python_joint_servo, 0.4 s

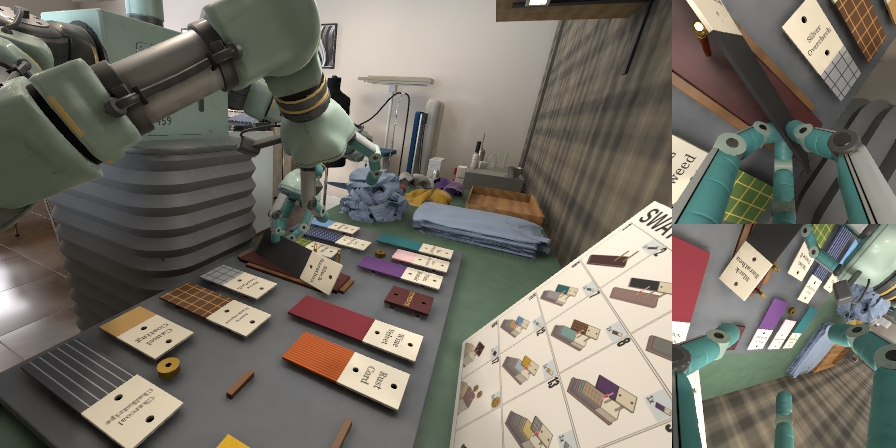R joints 67 34 -49 104 -114 100 123, 494 -50 222, 0 67 -74, 1 74 67, 91, tips 0 -54 147, 46 27 146, -46 27 147. L joints 64 38 -79 129 -125 84 -42, 336 32 69, -12 -47 -87, -23 -84 49, 2, tips 0 11 147, 6 -5 147, -7 -5 147. Torso joints 347. Base. Camera 693 -482 330, -39 86 -34, 90 44 8
right.servo_j([1.173, 0.594, -0.858, 1.811, -1.997, 1.740, 2.146])
right.gripper.move(0.091)
right.move_thumb(0.000, -0.054, 0.147)
right.move_index(0.046, 0.027, 0.146)
right.move_middle(-0.046, 0.027, 0.147)
left.servo_j([1.125, 0.666, -1.372, 2.251, -2.175, 1.460, -0.740])
left.gripper.move(0.002)
left.move_thumb(0.000, 0.011, 0.147)
left.move_index(0.006, -0.005, 0.147)
left.move_middle(-0.007, -0.005, 0.147)
torso.move(0.347)
base.move(0.000, 0.000, 0.000)

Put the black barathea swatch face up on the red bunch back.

right.servo_j([1.173, 0.595, -0.858, 1.812, -1.997, 1.739, 2.147])
right.move_index(0.047, 0.027, 0.146)
right.move_middle(-0.047, 0.027, 0.147)
left.servo_j([1.150, 0.664, -1.357, 2.264, -2.153, 1.478, -0.730])
left.gripper.move(0.001)
left.move_thumb(0.000, -0.004, 0.139)
left.move_index(-0.010, 0.006, 0.136)
left.move_middle(0.008, 0.005, 0.136)
